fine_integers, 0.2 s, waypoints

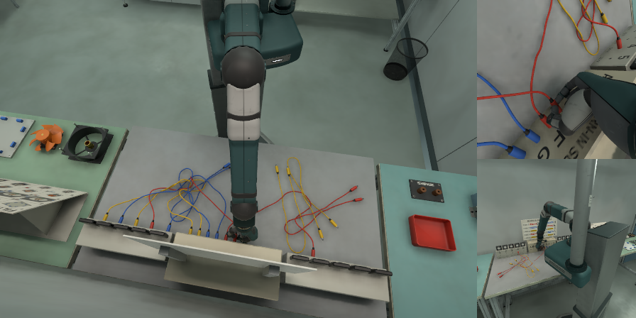R 656 -136 43, 12 -63 -77, 33 75 -57, 1, tips 18 34 106, 19 55 108, 7 45 62. Base. Camera 790 -132 943, -44 6 -90, 17 98 -1
65635,-13576,4268,4047,27321,-9476,92,1772,3415,10633,1859,5518,10838,655,4496,6247,0,0,0

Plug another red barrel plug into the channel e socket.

66177,-13770,4312,3873,27284,-9499,0,1884,4217,10222,2042,4611,10337,655,4473,6308,11,0,-4
